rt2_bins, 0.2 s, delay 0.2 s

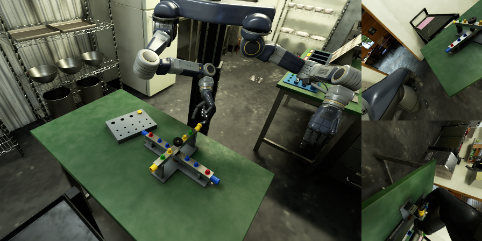R 342 65 952, 72 -39 -58, 29 92 -26, 18, tips 15 22 124, 16 66 124, 6 44 74, -10 40 66, -21 39 60. L 437 464 1059, 1 0 -100, -94 34 -1, 20, tips 15 -22 124, 15 -72 125, 7 -43 74, -10 -41 65, -21 -39 60. Base. Camera 1038 175 1527, -74 -21 -64, -32 95 6

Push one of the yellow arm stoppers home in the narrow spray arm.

0 132 126 128 128 128 128 186 128 128 128 128 131 128 128 128 128 128 128 128 128 128 128 127 128 128 128 128 128 201 128 128 128 128 128 128 128 128 128 128 128 128 128 128 128 128 128 128
